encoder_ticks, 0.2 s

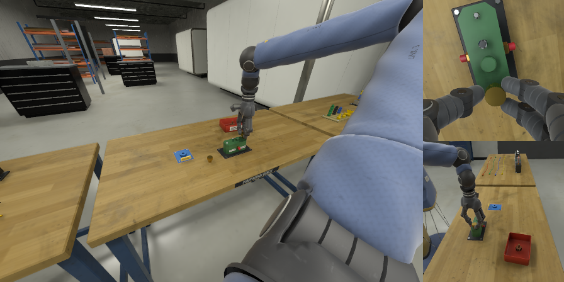R joints 12 125 -18 116 -71 28 149, 467 -700 101, 0 -1 -100, 79 -61 0, 21, tips 0 -24 176, 15 19 178, -15 21 178. Torso joints 538. Camera 114 -73 477, 59 -62 -52, -73 -69 0
2182,3474,1840,3365,1245,2370,3744,21,0,-24,176,15,19,178,-15,21,178,538

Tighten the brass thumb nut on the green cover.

2176,3494,1827,3367,1274,2379,3473,33,0,-28,176,15,28,178,-15,27,178,537
